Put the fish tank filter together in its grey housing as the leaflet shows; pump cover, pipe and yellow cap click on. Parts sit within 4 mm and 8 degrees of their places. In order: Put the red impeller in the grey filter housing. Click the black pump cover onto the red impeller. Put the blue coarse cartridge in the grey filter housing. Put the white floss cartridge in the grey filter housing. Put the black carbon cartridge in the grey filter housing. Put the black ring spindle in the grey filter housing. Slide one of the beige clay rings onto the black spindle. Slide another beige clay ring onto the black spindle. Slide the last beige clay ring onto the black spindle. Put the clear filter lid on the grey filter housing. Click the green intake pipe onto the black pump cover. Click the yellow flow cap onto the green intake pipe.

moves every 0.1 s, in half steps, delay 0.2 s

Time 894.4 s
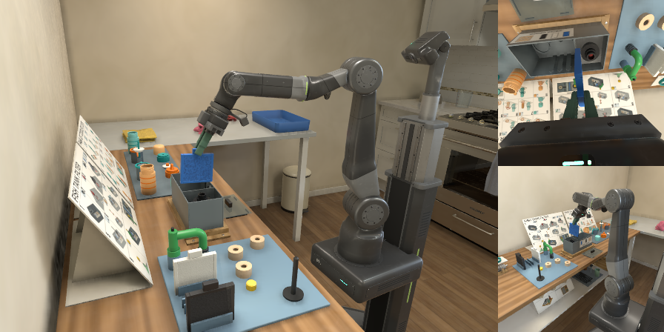C520 R463582506454587479539498408011e582520511

hold
hold
hold
hold
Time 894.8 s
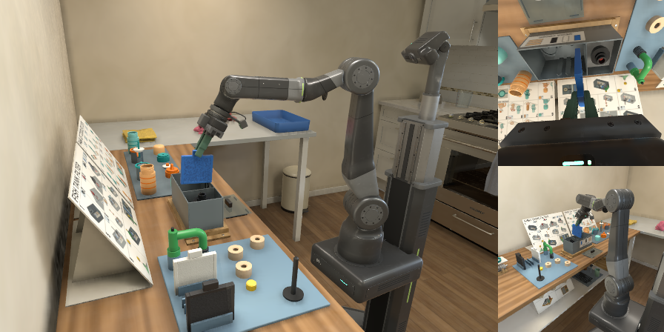C520 R463585511454586480539499408011e581521512

hold
R502500496
hold
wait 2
R502504499
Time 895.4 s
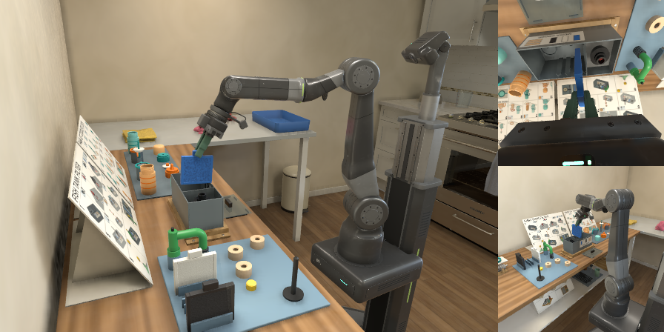C520 R463585510454586480539499408011e581521512

R501512497
R501514497
R502512499
R506506501502498499500
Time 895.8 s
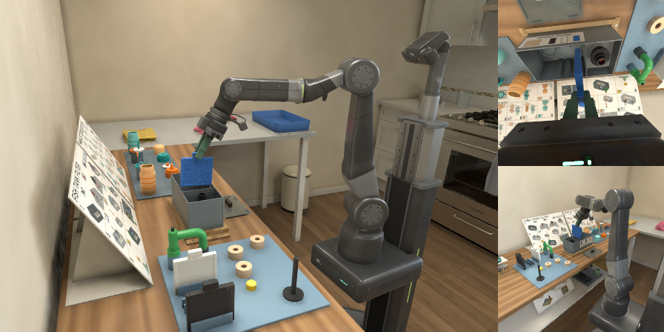C520 R463586510454586480539499408011e581521512

R506504501
R499508498503500493500
R495514496505500489500
R495524496503500491500
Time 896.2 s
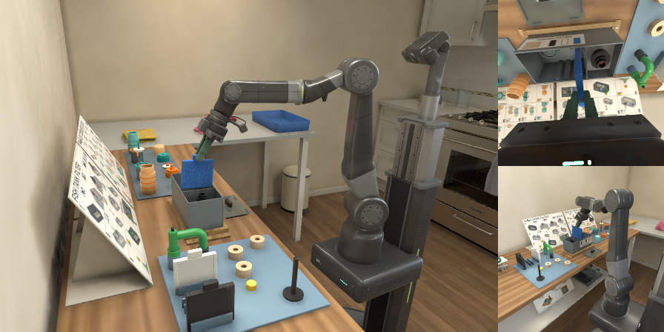C520 R463588510455587480539499408011e581521512

R496532498
R499544498
R502558499
R503568501
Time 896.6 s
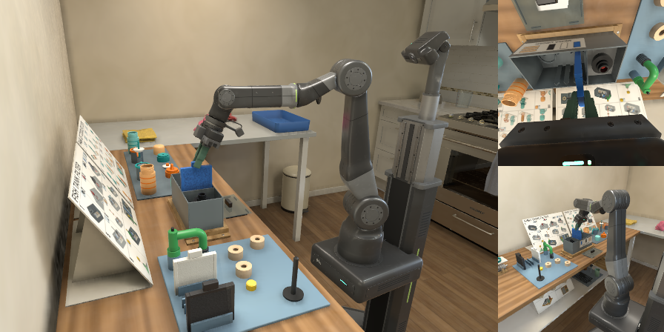C520 R461595510460590482539499408011e576522511

R503570501
R502562499
R503550498
R504530499
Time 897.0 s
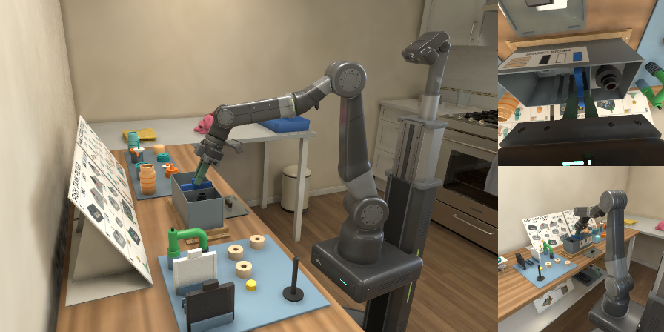C520 R462610510460590482539499408011e572523511

R503514501
R502504499
hold
hold
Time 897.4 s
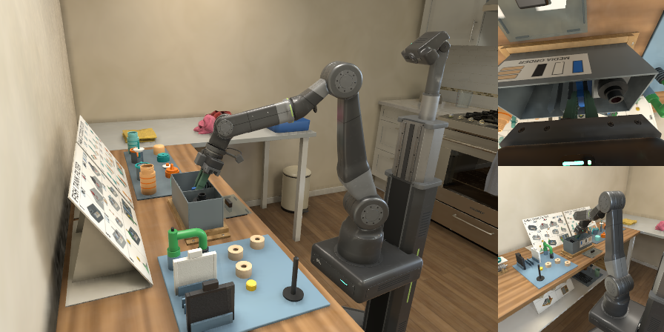C520 R462616510460590482539499408011e569524511

R503498501500500500510
R503498501500500500505
hold
hold
hold
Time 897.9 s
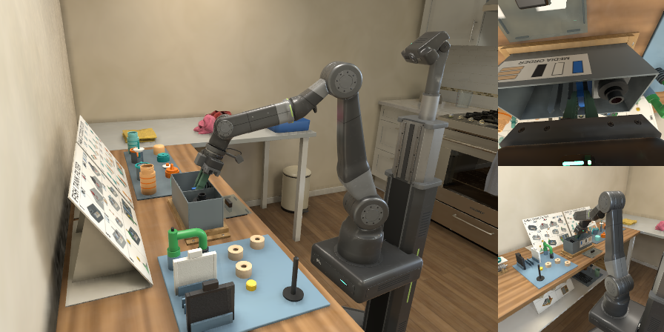C520 R462616510460590482539499408011e569524511

hold
R502496499
R502484499
R502466499
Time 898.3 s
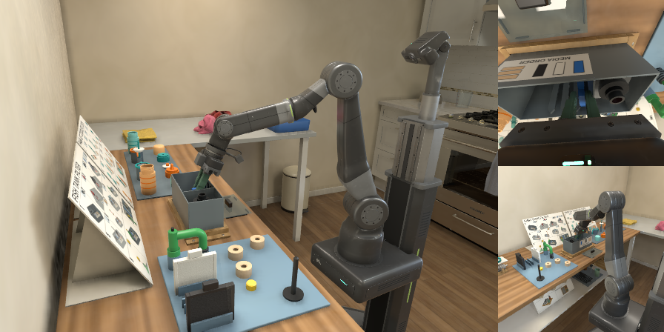C520 R462616510460590482539499408016e569524511

R503436498
R504418488500500500520
R509438453
R512470417
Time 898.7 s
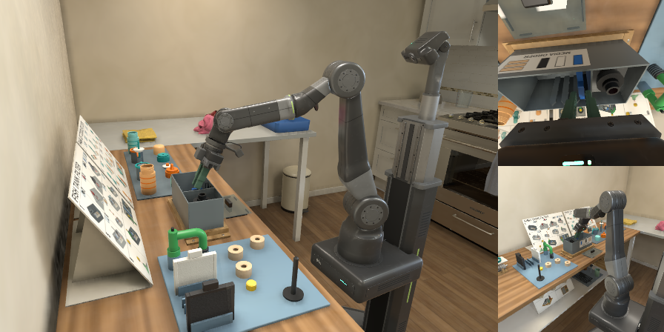C520 R462611510460590482539499408016e572523511

R516492398
R517502397
R517506397
R517504397
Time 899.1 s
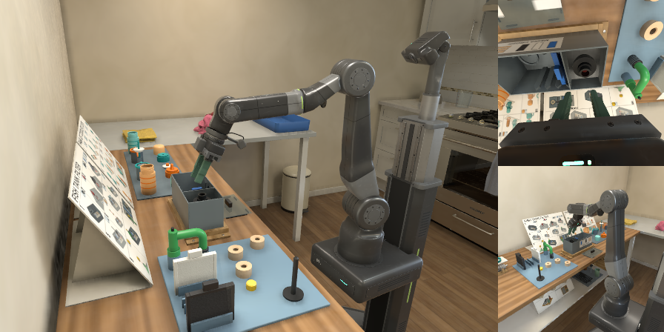C520 R463600497460590482539499408036e577522508

R517506397
R517506397
R517506397
R516504398500498500500
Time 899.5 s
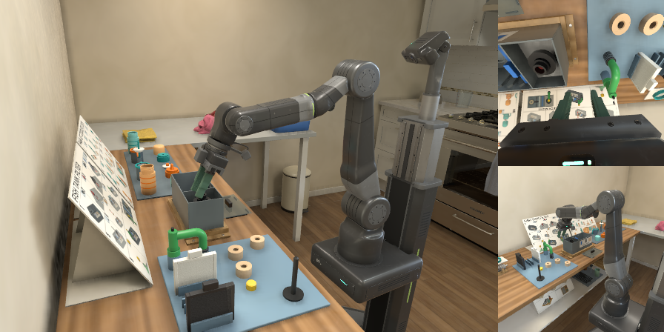C520 R467601471460590483539500408036e577522502

R516504398
R516504398
R517506397
R516508402
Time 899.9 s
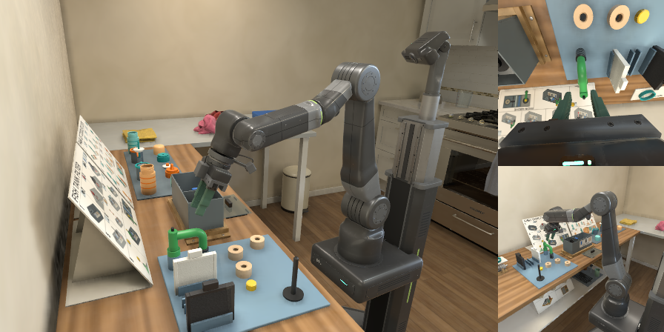C520 R471603448460590483539500408036e575524495

R514514421
R510516443
R506512469
R504508488
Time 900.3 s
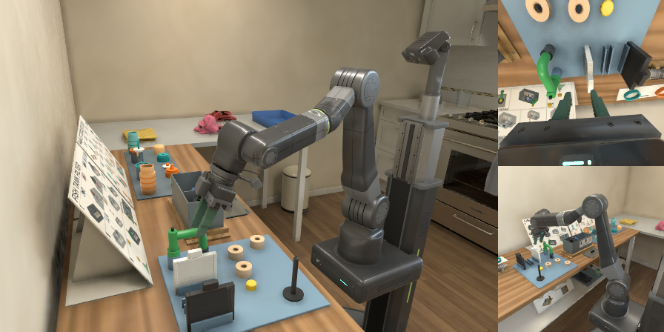C520 R474604429460590483539500408036e572527485

R502504499
R501502502
hold
hold
